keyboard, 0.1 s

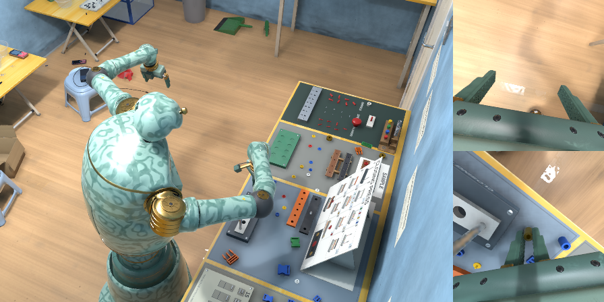R 135 1454 1166, 1 100 -1, -43 1 90, 15. L -332 1381 1763, 9 97 24, 93 0 -38, 110. Base. Camera 1479, 1 73 68, 100 -1 0

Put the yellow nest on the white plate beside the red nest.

R> r10 x15
